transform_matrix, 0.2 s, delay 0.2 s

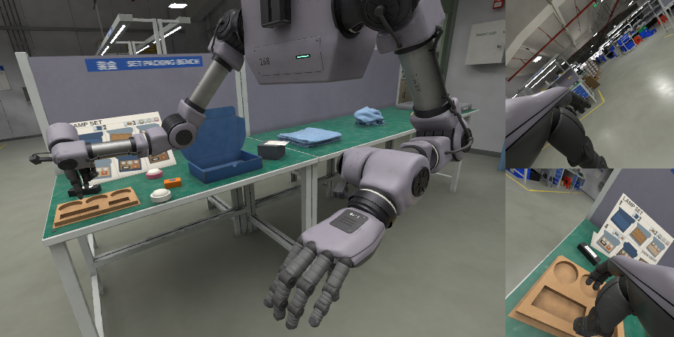R 499 -546 86, 0 0 -100, -28 -96 0, 58, tips 15 10 124, 24 83 126, 5 83 125, -11 40 67, -27 38 60. L 360 281 117, 41 -3 -91, -90 14 -41, 96, tips 15 12 123, 26 -105 124, 5 -106 125, -16 -106 122, -40 -102 103. Base. Camera 590 457 410, -61 -72 -33, -75 66 -7
right matrix: 0.959 -0.282 0.003 0.499 -0.282 -0.960 -0.001 -0.546 0.004 0.000 -1.000 0.086; gripper: 0.058; thumb: 0.015 0.010 0.124; index: 0.024 0.083 0.126; middle: 0.005 0.083 0.125; ring: -0.011 0.040 0.067; little: -0.027 0.038 0.060
left matrix: -0.138 -0.902 0.409 0.360 -0.990 0.138 -0.028 0.281 -0.031 -0.409 -0.912 0.117; gripper: 0.096; thumb: 0.015 0.012 0.123; index: 0.026 -0.105 0.124; middle: 0.005 -0.106 0.125; ring: -0.016 -0.106 0.122; little: -0.040 -0.102 0.103
base: 0.000 0.000 0.000

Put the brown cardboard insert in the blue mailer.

right matrix: 0.959 -0.282 0.004 0.499 -0.282 -0.959 -0.001 -0.546 0.004 0.000 -1.000 0.079; ring: -0.011 0.040 0.066
left matrix: -0.138 -0.903 0.408 0.360 -0.990 0.138 -0.028 0.281 -0.031 -0.408 -0.912 0.110
